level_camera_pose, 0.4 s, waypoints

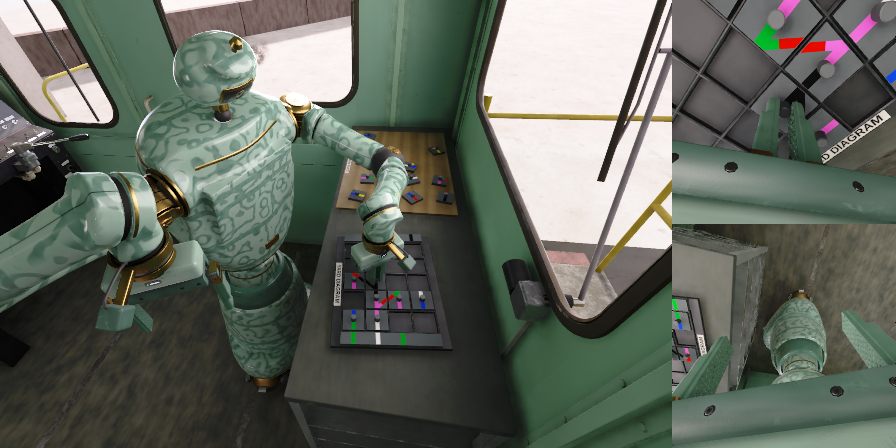R -247 412 250, 0 100 1, -96 1 -28, 110. L 66 626 459, 0 100 0, -90 0 -43, 11. Base. Camera 662, -3 69 72, 100 5 0
R438603312500600501404501472110 L516656365500600500410500457011 B500500500

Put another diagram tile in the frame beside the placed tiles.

R438603312500600501404501471110 L516657365499600499409499458030
